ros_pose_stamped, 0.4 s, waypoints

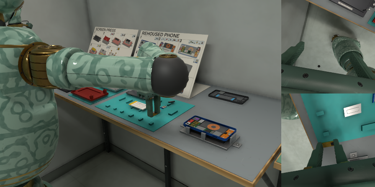R 382 -360 57, 0 1 -100, 98 -19 -1, 26. L 354 374 212, 0 0 -100, 0 -100 0, 110. Base. Camera -289 -800 463, 74 55 -38, 57 -82 -7
right_pose: {position: {x: 0.3818, y: -0.3599, z: 0.0567}, orientation: {x: -0.772, y: -0.636, z: 0.000, w: 0.004}}
right_gripper: {position: 0.0264}
left_pose: {position: {x: 0.3539, y: 0.3740, z: 0.2119}, orientation: {x: 1.000, y: 0.000, z: -0.001, w: 0.000}}
left_gripper: {position: 0.1100}
base: {forward: 0.0000, left: 0.0000, turn_left: 0.000}

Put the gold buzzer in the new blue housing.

right_pose: {position: {x: 0.3850, y: -0.5094, z: 0.0622}, orientation: {x: -0.769, y: -0.639, z: 0.003, w: 0.002}}
right_gripper: {position: 0.0235}
left_pose: {position: {x: 0.3537, y: 0.3737, z: 0.2121}, orientation: {x: 1.000, y: 0.000, z: 0.000, w: 0.000}}
